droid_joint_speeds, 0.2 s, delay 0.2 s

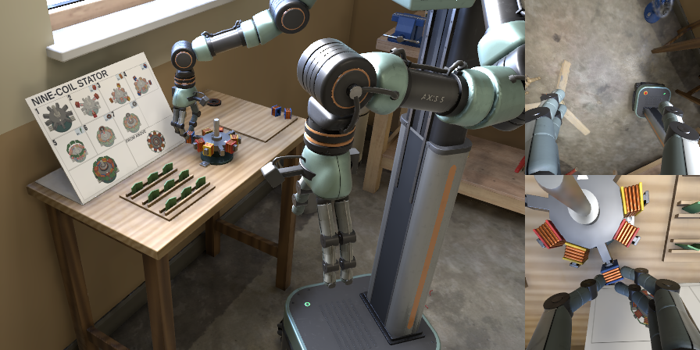R joints 21 13 51 14 -72 -52, 499 -349 73, 0 3 -100, 74 68 2, 15, tips 0 -18 145, 12 19 147, -12 10 144. L joints 18 55 85 54 -105 86, 465 547 375, 0 0 -100, 0 -100 0, 126, tips 0 75 145, 12 -74 147, -12 -74 147. Torso joints 945. Base. Camera 711 1053 835, -26 -80 -54, -96 29 4

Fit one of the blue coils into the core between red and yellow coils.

[-0.10, -0.01, 0.14, -0.01, -0.03, 0.04, 1.00, 0.000, 0.000, 0.000, 0.000, 0.000, 0.000, 0.000, 0.000, 0.000, 0.00, 0.00, 0.00, 0.00, 0.00, 0.00, 0.00, 0.000, 0.000, 0.000, 0.000, 0.000, 0.000, 0.000, 0.000, 0.000, 0.000, 0.000, 0.000, 0.00]
